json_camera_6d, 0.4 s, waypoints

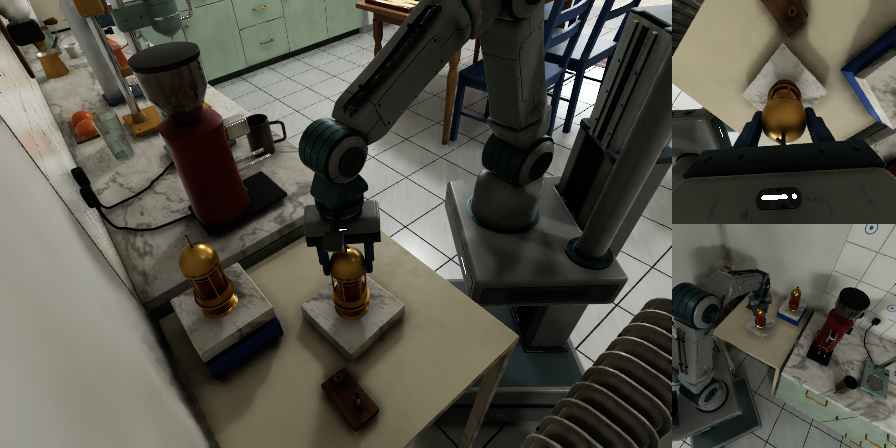R 20 69 655, 10 73 68, -99 7 7, 59. Base. Camera 1441, -9 -73 -68
{"arm": {"position": [0.020, 0.069, 0.655], "rotation": [-0.005, 0.681, -0.732, -0.995, 0.073, 0.075], "gripper": 0.059}, "base": [0.000, 0.000, 0.000]}

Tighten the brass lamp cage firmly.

{"arm": {"position": [0.020, 0.069, 0.655], "rotation": [-0.346, 0.664, -0.663, -0.933, -0.164, 0.321], "gripper": 0.053}, "base": [0.000, 0.000, 0.000]}
